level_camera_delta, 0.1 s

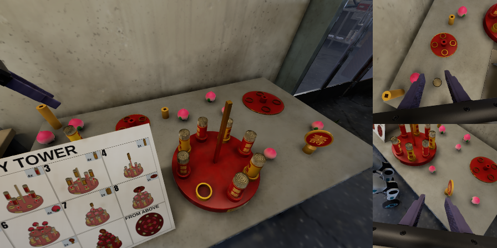R 538 263 235, -50 82 28, 49 0 87, 52. L -423 275 393, 29 89 34, 76 0 -65, 52. Base. Head 0 44. Camera 494, 0 69 72, 100 0 0

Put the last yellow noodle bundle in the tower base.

R500500500 L500506500500500500511 B500500500
